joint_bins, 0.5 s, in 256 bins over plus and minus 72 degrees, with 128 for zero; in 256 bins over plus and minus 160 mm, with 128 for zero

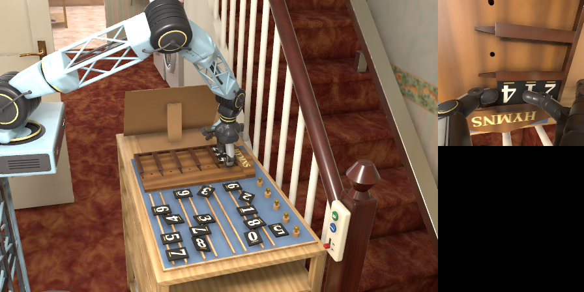R joints 11 60 38 95 -40 38 -54, 740 229 33, -2 16 -99, -12 98 16, 45, tips 0 -36 158, 30 125 157, 0 32 160, -30 125 157. Torso joints 637. Camera 387 -1372 936, 18 87 -46, 98 -19 3

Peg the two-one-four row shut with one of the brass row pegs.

134 124 130 125 130 136 120 41 128 133 127 128 126 130 128 120 126 128 126 129 128
